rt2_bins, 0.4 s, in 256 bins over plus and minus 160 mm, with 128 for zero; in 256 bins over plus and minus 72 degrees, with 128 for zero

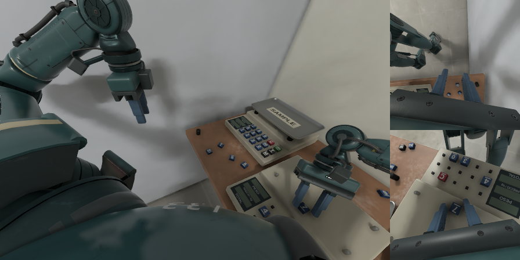R 362 -155 87, -57 -3 -82, -6 100 0, 36. L 259 320 279, -1 -1 -100, 80 60 -2, 32. Base. Camera 98 45 496, 60 39 -70, 55 -84 0

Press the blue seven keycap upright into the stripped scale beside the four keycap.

0 128 128 144 125 120 121 171 128 128 128 128 128 128 182 128 128 128
